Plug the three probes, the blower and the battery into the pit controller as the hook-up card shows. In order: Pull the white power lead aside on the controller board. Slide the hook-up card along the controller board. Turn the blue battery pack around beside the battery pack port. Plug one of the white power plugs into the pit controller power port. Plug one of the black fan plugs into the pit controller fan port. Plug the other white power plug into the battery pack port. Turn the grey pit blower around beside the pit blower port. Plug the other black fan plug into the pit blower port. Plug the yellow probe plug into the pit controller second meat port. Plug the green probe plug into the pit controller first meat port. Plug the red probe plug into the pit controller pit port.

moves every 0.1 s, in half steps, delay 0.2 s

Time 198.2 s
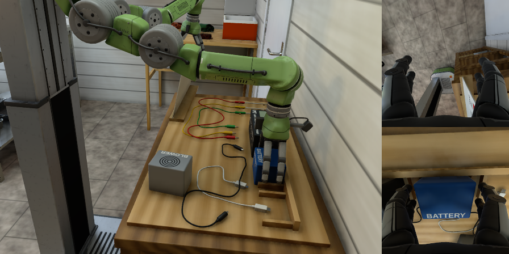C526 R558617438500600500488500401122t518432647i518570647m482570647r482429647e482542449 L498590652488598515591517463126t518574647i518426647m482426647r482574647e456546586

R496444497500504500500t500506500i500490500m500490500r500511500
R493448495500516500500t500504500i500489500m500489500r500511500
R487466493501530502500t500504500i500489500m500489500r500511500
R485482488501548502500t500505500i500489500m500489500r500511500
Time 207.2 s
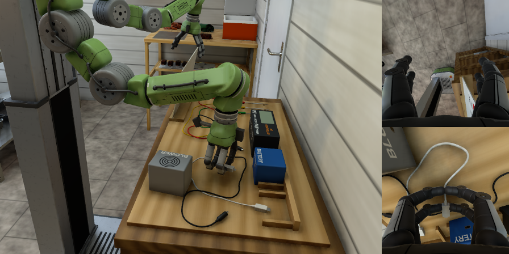C526 R525622440497600501541500591000t518493631i518506632m482514630r482487630e452568453 L498590652488598515591517463126t518574647i518426647m482426647r482574647e456546586

R529498602501470502500
R531498601503470501500
R528498587503474501500
R521500563502480499500
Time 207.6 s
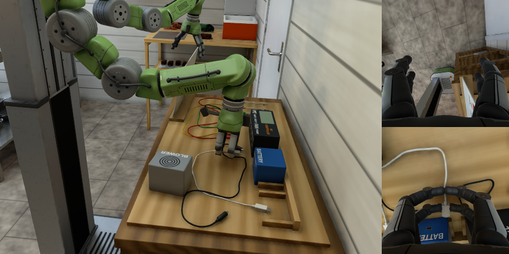C526 R532622461495600500521501598000t518493631i518506632m482514630r482487630e458566459 L498590652488598515591517463126t518574647i518426647m482426647r482574647e456546586

R517500538502488499500
R514502515
R510502502
hold
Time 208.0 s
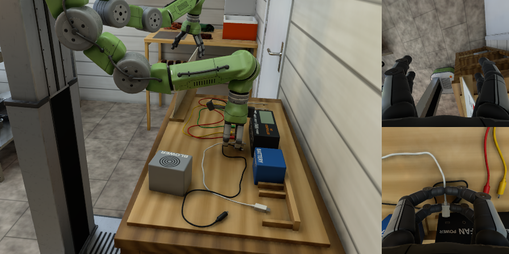C526 R536622471495600500511500599000t518493631i518506632m482514630r482487630e462563463 L498590652488598515591517463126t518574647i518426647m482426647r482574647e456546586

R499500498
hold
hold
hold
R503498496500498500500
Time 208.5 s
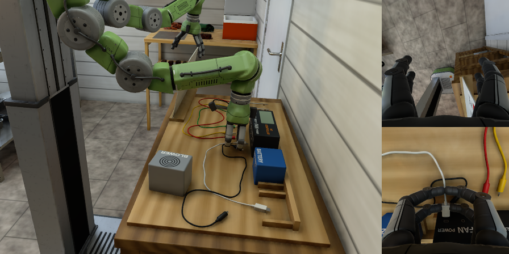C526 R537622471495600501511500599000t518493631i518506632m482514630r482487630e463563463 L498590652488598515591517463126t518574647i518426647m482426647r482574647e456546586

R507496496499498503500
R512496496
R512498496501500502500
R512498496501500502500
R510498497
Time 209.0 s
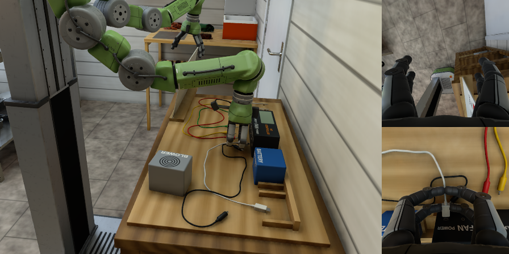C526 R539622470493600500510500599000t518493631i518506632m482514630r482487630e466561463 L498590652488598515591517463126t518574647i518426647m482426647r482574647e456546586

R508496498
R508496498
R507496496
hold
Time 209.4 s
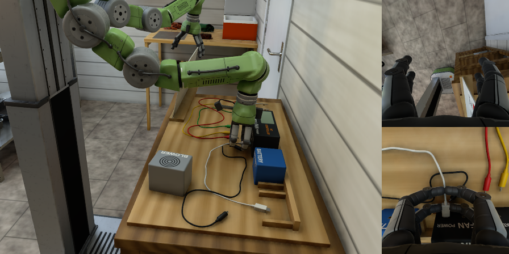C526 R541622470492600501511500599000t518493631i518506632m482514630r482487630e469560463 L498590652488598515591517463126t518574647i518426647m482426647r482574647e456546586

hold
hold
hold
hold
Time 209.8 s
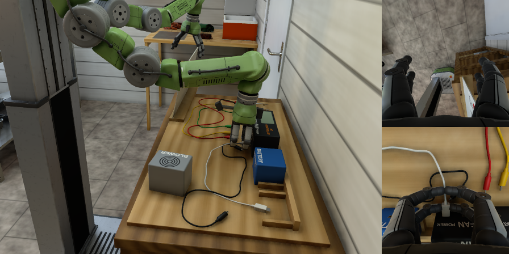C526 R541622470492600501510500599000t518493631i518505632m482514630r482487630e469560463 L498590652488598515591517463126t518574647i518426647m482426647r482574647e456546586

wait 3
R505496497
R510496497
R512496496
R512496496
hold
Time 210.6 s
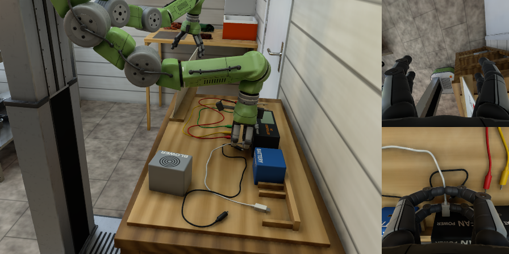C526 R542622470492600501510500599000t518493631i518505632m482514630r482487630e470559463 L498590652488598515591517463126t518574647i518426647m482426647r482574647e456546586

hold
hold
hold
hold
R510494497
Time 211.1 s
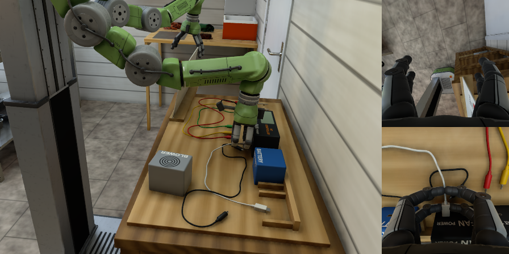C526 R542622470492600501511500599000t518493631i518505632m482514630r482487630e470559463 L498590652488598515591517463126t518574647i518426647m482426647r482574647e456546586

R512494496
R513494496
hold
R514494497
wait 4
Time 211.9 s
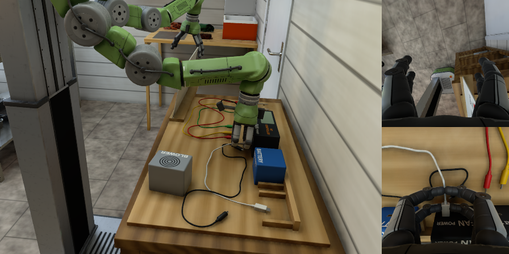C526 R542622470492600501511500599000t518493631i518505632m482514630r482487630e470558463 L498590652488598515591516463126t518574647i518426647m482426647r482574647e456546586

R512494496
R507496496
R505496497
R501496497
R499496498
R496496497
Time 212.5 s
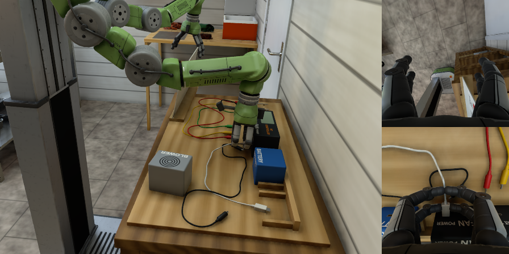C526 R542622470493600501511500599000t518493631i518505632m482514630r482487630e470559463 L498590652488598515591517463126t518574647i518426647m482426647r482574647e456546586

R495496498
hold
hold
hold
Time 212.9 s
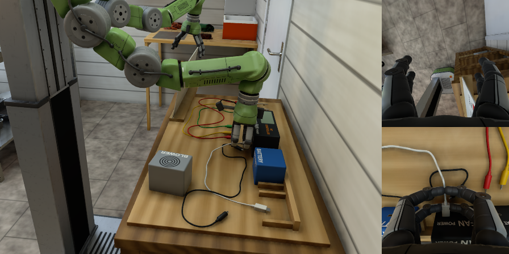C526 R542622470493600501510500599000t518493631i518505632m482514630r482487630e469560463 L498590652488598515591517463126t518574647i518426647m482426647r482574647e456546586

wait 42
Rt500514489i500479483r500519488
Rt500506493i500488490m500487493r500512493
Rt500494498i500505497m500499499r500501499
Rt500488500i500514499m500506501r500494501
Rt500487501i500516500m500507501r500493501
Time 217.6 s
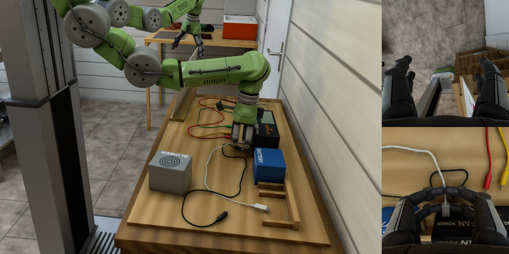C526 R541622470493600500510500599000t518492631i518505631m482514630r482487630e469560463 L498590652488598515591517463126t518574647i518426647m482426647r482574647e456546586

Rt500492501i500512502m500506501r500493501
Ri500505501m500503500r500497500
Rm500501500
Rm500499500
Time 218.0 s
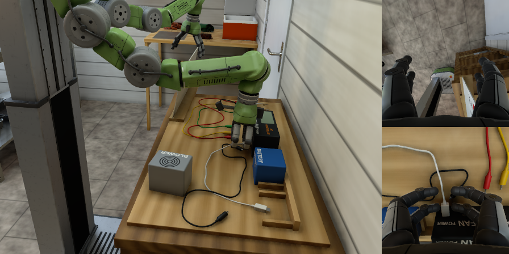C526 R541622470493600501510500599024t518480631i518520630m482520631r482480631e469560463 L498590652488598515591517463126t518574647i518426647m482426647r482574647e456546586

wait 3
R497496499
R497486499
R497476499
R496468504499508498500
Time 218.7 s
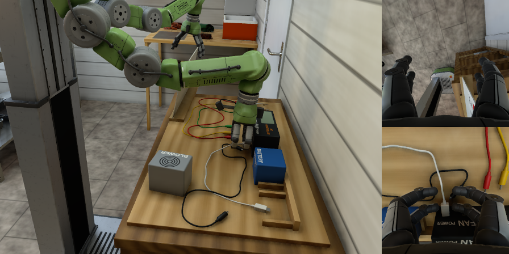C526 R541621470493600501511500599024t518480631i518520631m482520631r482480631e469559463 L498590652488598515591517463126t518574647i518426647m482426647r482574647e456546586

R492470511499520498500
R488482521499536498500
R486494530499550498500
R483502533498558496500
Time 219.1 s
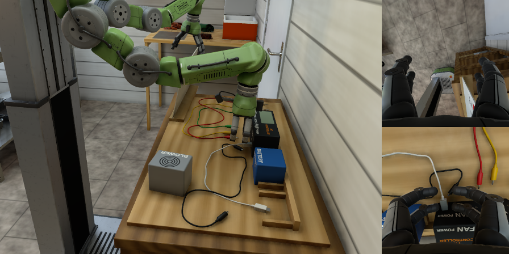C526 R540616473494600501524501597024t518480631i518520631m482520631r482480631e467560464 L498590652488598515591517463126t518574647i518426647m482426647r482574647e456546586

R485502532500556496500
R488502524501542497500
R491502513500526500500
R496500504500512500500
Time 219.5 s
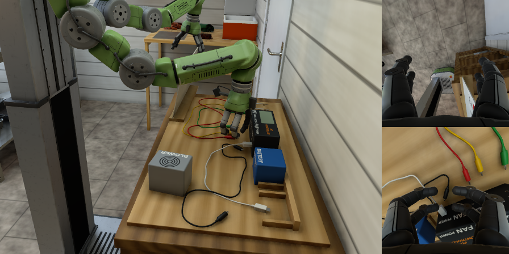C526 R538617480497600502559500581024t518480631i518520631m482520631r482480631e464562466 L498590652488598515591517463126t518574647i518426647m482426647r482574647e456546586

hold
hold
hold
hold
R497510499503502501500t500504500i500496500m500497500r500504500
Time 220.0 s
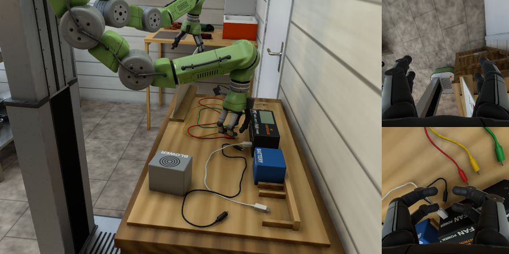C526 R538617480497600502562500579024t518480631i518520631m482520631r482480631e464563466 L498590652488598515591517463126t518574647i518426647m482426647r482574647e456546586

R497522499504504503500t500502499i500496498m500496498r500503498
R497536499505504506500t500506497i500490495m500490495r500510495
R499540498505504506500t500499500i500499500m500499500r500501500
R498538496504504504500t500503499i500494498m500494498r500506498
R496532497503502501500t500499502i500503503m500503503r500497503
